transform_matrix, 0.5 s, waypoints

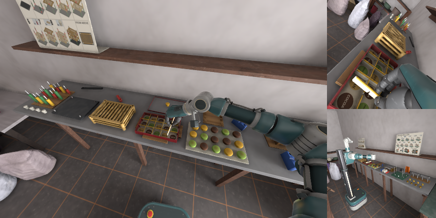R 493 20 59, 6 8 -100, 13 99 9, 0, tips 14 41 124, 23 54 125, 6 53 126, -10 43 56, -22 41 51. Base. Head 9 46. Camera 134 9 543, 69 10 -72, 15 -99 0
matrix: -0.990 0.127 0.055 0.493 0.131 0.988 0.079 0.020 -0.045 0.085 -0.995 0.059; gripper: 0.000; thumb: 0.014 0.041 0.124; index: 0.023 0.054 0.125; middle: 0.006 0.053 0.126; ring: -0.010 0.043 0.056; little: -0.022 0.041 0.051
base: 0.000 0.000 0.000
head: 0.149 0.798

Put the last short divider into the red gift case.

matrix: -0.995 0.085 0.053 0.493 0.089 0.993 0.083 0.023 -0.046 0.087 -0.995 0.057; thumb: 0.015 0.053 0.120; index: 0.022 0.049 0.123; middle: 0.005 0.046 0.123; ring: -0.011 0.044 0.055; little: -0.021 0.041 0.051
